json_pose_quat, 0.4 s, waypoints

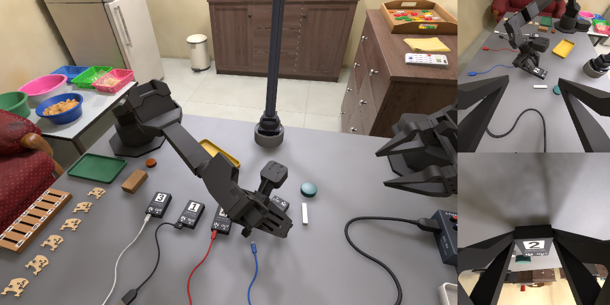R 321 33 17, -48 26 -84, -47 -88 -1, 44. L 337 225 240, -2 -81 -59, -100 0 3, 66. Camera 673 42 563, -71 -20 -68, -21 97 -7
{"right": {"position": [0.321, 0.033, 0.017], "rotation": [0.073, -0.931, 0.229, 0.275], "gripper": 0.044}, "left": {"position": [0.337, 0.225, 0.240], "rotation": [0.330, 0.633, -0.626, 0.313], "gripper": 0.066}}

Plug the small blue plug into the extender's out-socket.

{"right": {"position": [0.318, 0.023, 0.034], "rotation": [0.083, -0.923, 0.257, 0.275], "gripper": 0.040}, "left": {"position": [0.347, 0.201, 0.224], "rotation": [0.312, 0.605, -0.672, 0.292]}}
